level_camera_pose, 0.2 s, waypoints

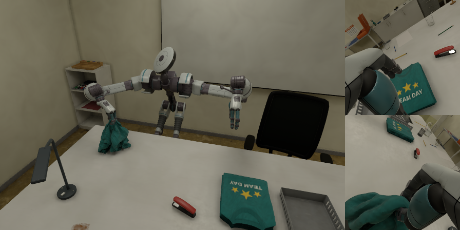R -445 803 1333, 1 100 0, 75 0 -67, 2, tips 24 50 150, 29 72 154, 7 72 154. L 386 665 1124, 0 100 -9, 14 9 99, 119, tips 22 14 152, 30 -130 154, 6 -130 154. Base. Camera 1051, 1 49 87, 100 -1 0
R389701583501600500575500433002t500500500i500500500m500500500 L597666531500600491514509599119t500500500i500500500m500500500 B500500500

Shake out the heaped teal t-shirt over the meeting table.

R393687581501600500574499433000t502524490i500480492m500489495 L595667535494599486525515596119 B501500500
